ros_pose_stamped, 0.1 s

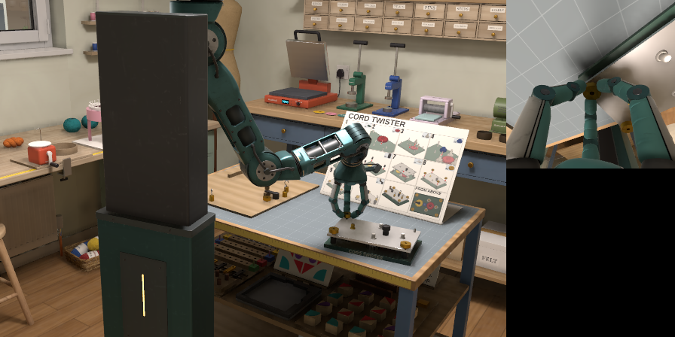R 414 -290 60, -1 0 -100, -95 -32 1, 20, tips 0 -16 152, 16 9 152, -17 10 152. Base. Camera -1104 -643 651, 88 37 -29, 40 -92 2
pose: {position: {x: 0.4144, y: -0.2902, z: 0.0602}, orientation: {x: 0.812, y: -0.583, z: -0.002, w: 0.002}}
gripper: {position: 0.0197}
thumb: {thumb_x: 0.0000, thumb_y: -0.0160, thumb_z: 0.1523}
index: {index_x: 0.0163, index_y: 0.0094, index_z: 0.1518}
middle: {middle_x: -0.0170, middle_y: 0.0098, middle_z: 0.1521}
base: {forward: 0.0000, left: 0.0000, turn_left: 0.000}

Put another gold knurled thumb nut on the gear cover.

pose: {position: {x: 0.4132, y: -0.2892, z: 0.0592}, orientation: {x: 0.676, y: -0.736, z: 0.000, w: 0.005}}
gripper: {position: 0.0050}
thumb: {thumb_x: 0.0000, thumb_y: -0.0026, thumb_z: 0.1459}
index: {index_x: 0.0002, index_y: 0.0033, index_z: 0.1438}
middle: {middle_x: -0.0007, middle_y: 0.0002, middle_z: 0.1428}
